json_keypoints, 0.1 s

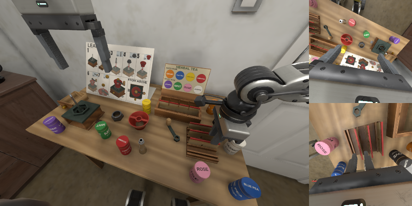R 326 -161 91, 0 0 -100, 100 -8 0, 22. L 340 218 312, 0 0 -100, 0 100 0, 110. Base. Head 9 43. Camera 122 12 415, 72 11 -68, 15 -99 0
{"right": {"points": [326.5, -161.5, 211.2, 305.8, -159.6, 91.2, 347.1, -163.1, 91.2]}, "left": {"points": [340.2, 218.1, 431.9, 340.1, 283.1, 311.9, 340.3, 153.1, 311.9]}, "base": [0.0, 0.0, 0.000], "head": [0.149, 0.751]}

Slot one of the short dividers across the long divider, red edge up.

{"right": {"points": [326.5, -160.5, 211.2, 305.6, -158.6, 91.2, 347.0, -162.1, 91.2]}, "left": {"points": [339.9, 218.1, 431.9, 339.9, 283.1, 311.9, 340.1, 153.1, 312.0]}, "base": [-0.3, 0.0, 0.000], "head": [0.152, 0.750]}
